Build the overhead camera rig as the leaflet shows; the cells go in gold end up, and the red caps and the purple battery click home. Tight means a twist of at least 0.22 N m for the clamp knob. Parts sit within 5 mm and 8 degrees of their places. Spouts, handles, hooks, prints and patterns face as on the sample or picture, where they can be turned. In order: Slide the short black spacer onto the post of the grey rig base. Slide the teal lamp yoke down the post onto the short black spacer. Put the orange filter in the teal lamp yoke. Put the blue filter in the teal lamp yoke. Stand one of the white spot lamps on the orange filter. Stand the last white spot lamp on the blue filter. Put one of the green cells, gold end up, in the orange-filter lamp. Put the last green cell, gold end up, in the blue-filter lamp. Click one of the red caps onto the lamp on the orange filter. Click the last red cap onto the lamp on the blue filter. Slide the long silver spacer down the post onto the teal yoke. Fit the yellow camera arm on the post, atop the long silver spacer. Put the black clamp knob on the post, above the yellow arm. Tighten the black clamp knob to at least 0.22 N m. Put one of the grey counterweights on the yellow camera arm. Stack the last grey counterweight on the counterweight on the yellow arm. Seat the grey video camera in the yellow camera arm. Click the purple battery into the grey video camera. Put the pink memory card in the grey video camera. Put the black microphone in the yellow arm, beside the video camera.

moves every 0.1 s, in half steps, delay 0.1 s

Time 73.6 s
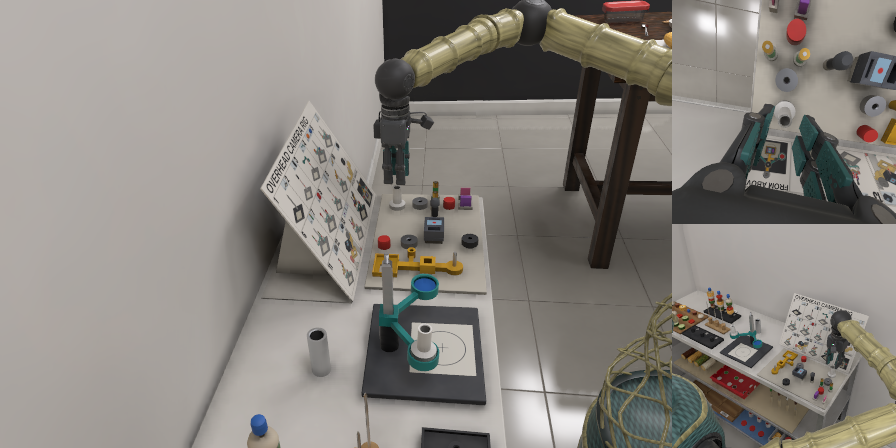C533 R525658547499600499471499404036e619596623

R500500500
hold
hold
hold
R501508498
R501518498
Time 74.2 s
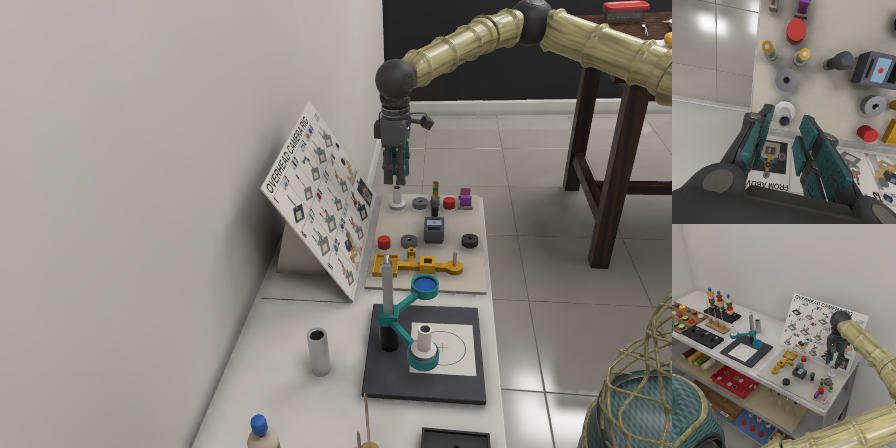C533 R525658547499600499471499404036e619597623

R500530500
R500538500
R501540498
R500536497
R498524499
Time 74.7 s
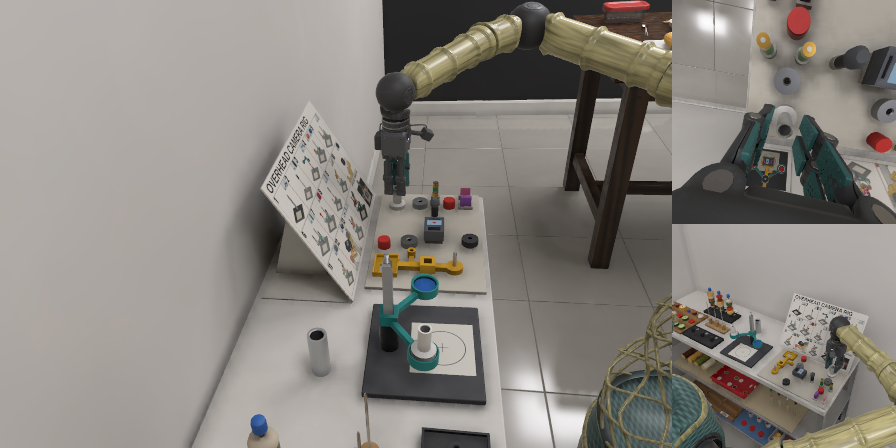C533 R525667547499600499471499404036e618600623

R500514500
hold
R501502498
R501500498501500498476
hold
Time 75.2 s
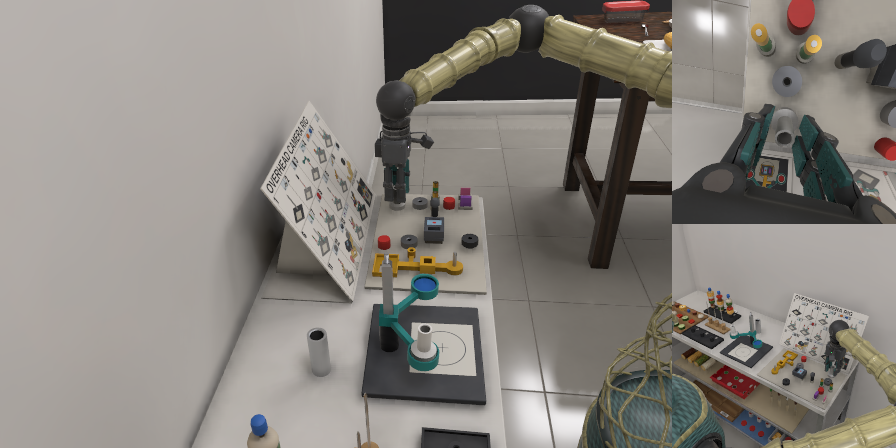C533 R525670547499600499471499404036e618601623

hold
hold
hold
hold
R498486499500500500492
R499468494
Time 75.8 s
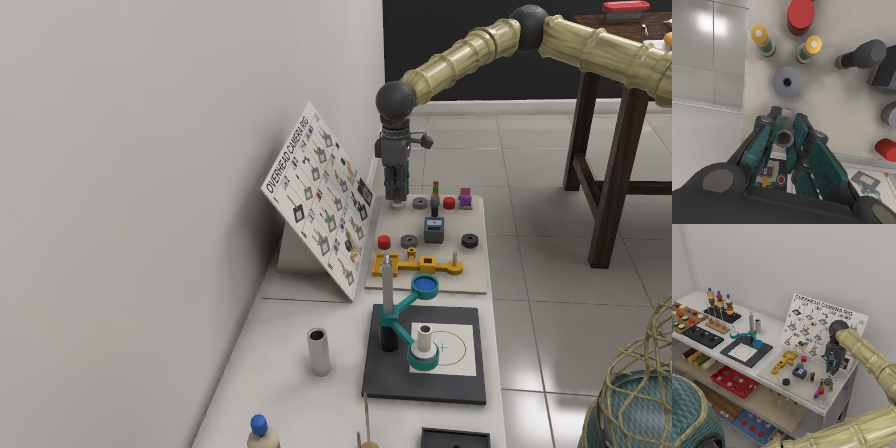C533 R525670547500600500471500404018e618600622

R501450478
R503442457
R503450430e473482472
R505468408500500503500
R504480395
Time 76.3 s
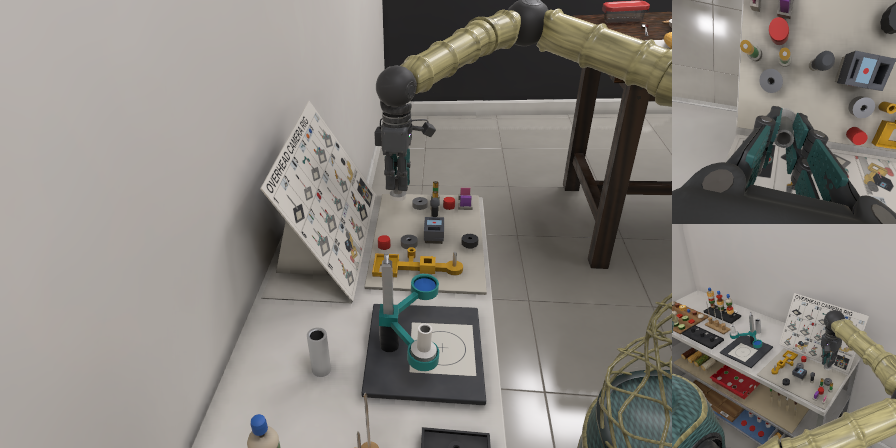C533 R525658536499600500471499404018e612595616

R505480394
R507480392502500501500
R505480394
R504480395500500503500
R506482396e455488433
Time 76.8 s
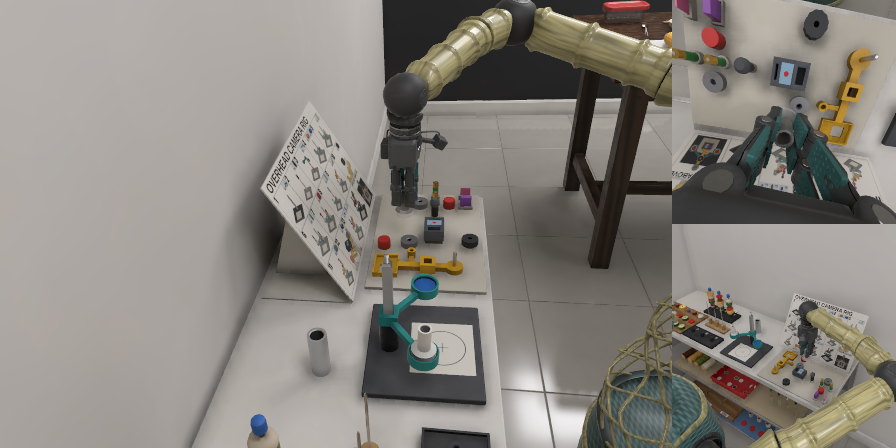C533 R526653508498600501471500404018e600588600

R507482395e458488433
R505482394500500503500e457486425
R505480394
R507480395
R506480396500500503500
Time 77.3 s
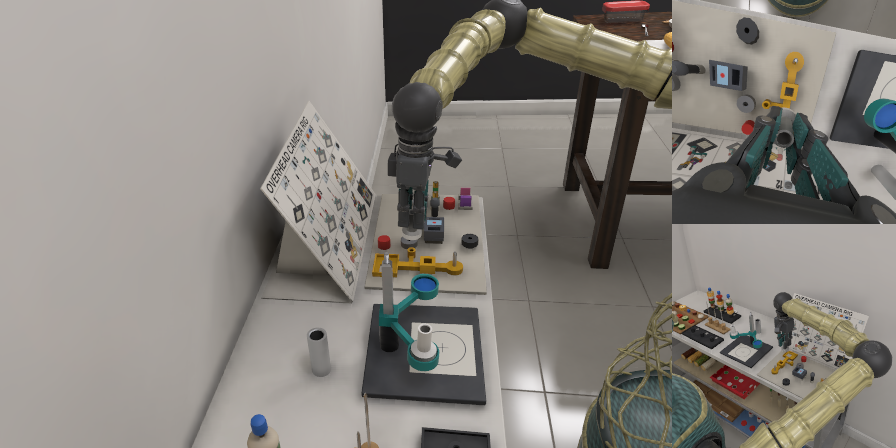C533 R528648479496600502471501404018e589584580

R504480395
R505480394
R506484399
R506492419
R505502441
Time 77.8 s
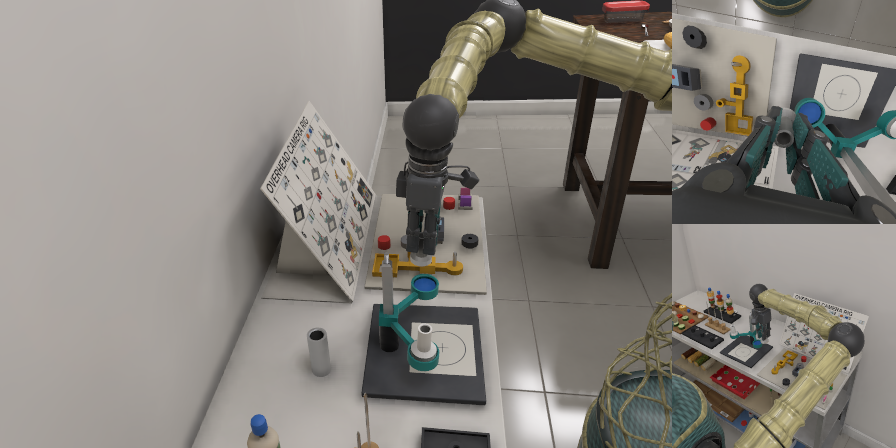C533 R529643452495600502471501404018e581580558

R501510468
R500516487502500501500
hold
R501504498
hold
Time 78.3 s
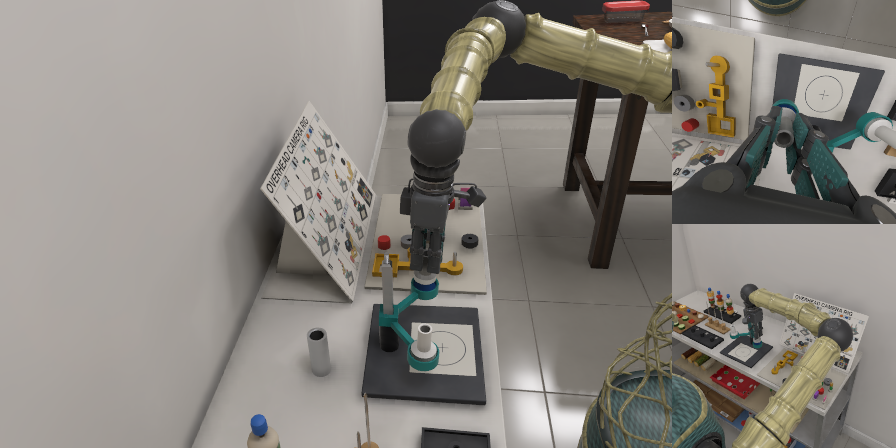C533 R529646446495600503471501404018e580581554

hold
hold
R502508501498500499500
R502520501
R500522500
R498516499
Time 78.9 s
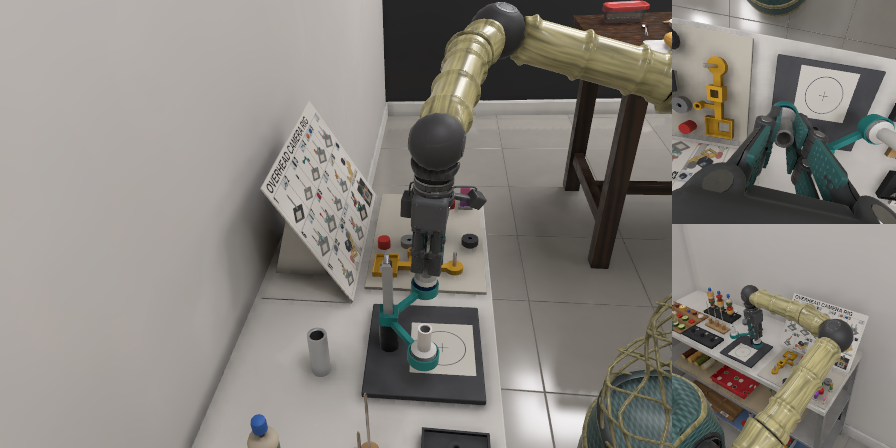C533 R529649446495600502471501404018e580583554

R500508500
hold
hold
hold
R500500500500500500515
